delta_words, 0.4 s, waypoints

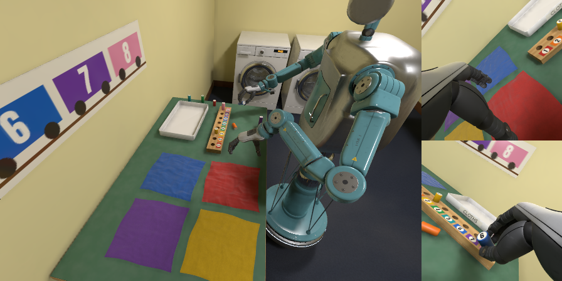R 215 713 1192, -45 86 -22, -88 -47 -3, 18, tips 15 31 125, 21 64 125, 4 64 125. L 151 625 639, 0 100 0, 98 0 -20, 96, tips 15 12 123, 21 -106 124, 4 -106 125. Base. Camera 818, 0 66 75, 100 -1 0

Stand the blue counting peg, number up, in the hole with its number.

R left 43 up 10 near 25 tipnear 19 cw 18 tipleft 3 close 14t501506499i500495499m500498499 L right 0 B500500500
